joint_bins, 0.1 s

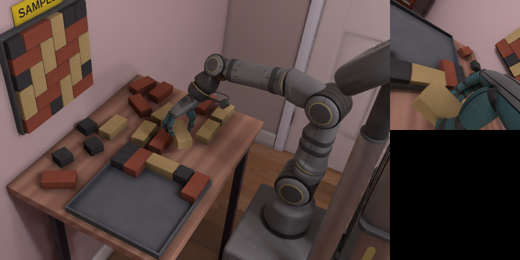R joints 1 -10 -9 113 34 61 -73, 413 26 94, 0 0 -100, 66 75 0, 38, tips 13 12 105, 17 63 105, 3 63 105. Torso joints 358. Base. Camera -24 886 940, 31 -69 -66, -88 -47 7

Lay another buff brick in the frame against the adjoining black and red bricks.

123 140 133 115 131 132 123 75 128 128 128 128 128 128 128 128 128 128 128 128 128
